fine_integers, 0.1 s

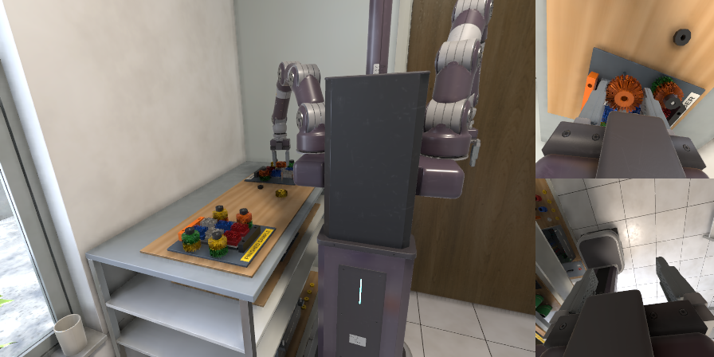R 307 -277 191, 0 0 -100, 0 -100 0, 94. L 421 446 116, -1 -1 -100, -18 98 -1, 54. Base. Camera -877 -32 494, 87 38 -31, 38 -92 -5
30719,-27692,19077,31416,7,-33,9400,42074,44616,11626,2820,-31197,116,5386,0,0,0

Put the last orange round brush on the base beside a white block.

30659,-27663,19103,31414,1,-28,9400,42547,44410,11461,2842,-31268,164,4808,-8,-3,0
